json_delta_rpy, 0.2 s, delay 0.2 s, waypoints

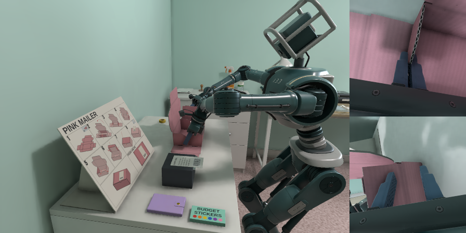R 537 -218 84, 54 67 -51, 1 -61 -79, 40. L 510 60 26, 42 -1 -91, -1 -100 1, 3. Base. Camera 379 1068 483, 17 -94 -30, -98 -18 -1

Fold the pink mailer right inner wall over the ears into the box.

{"right": {"position": {"x": -0.2, "y": 39.7, "z": 7.2}, "rotation": {"roll": -0.1, "pitch": 0.0, "yaw": 0.9}, "grip": 0.38}, "left": {"position": {"x": 1.0, "y": 1.0, "z": -6.8}, "rotation": {"roll": 0.5, "pitch": 0.2, "yaw": 0.2}, "grip": 0.00}, "base": {"forward": -0.3, "left": -0.3, "turn_left": 0.0}}
